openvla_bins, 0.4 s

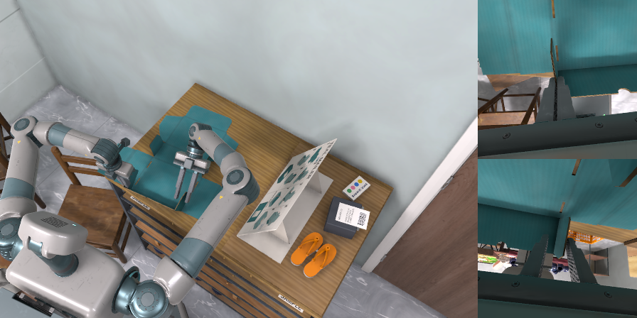R -216 147 1646, -29 95 16, 93 31 -20, 34. L -439 94 1680, 4 47 88, 93 32 -21, 2. Base. Camera 1544, 0 -53 -85

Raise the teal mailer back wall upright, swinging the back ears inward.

153 79 161 171 143 119 68 132 121 137 82 113 138 0 128 128 128
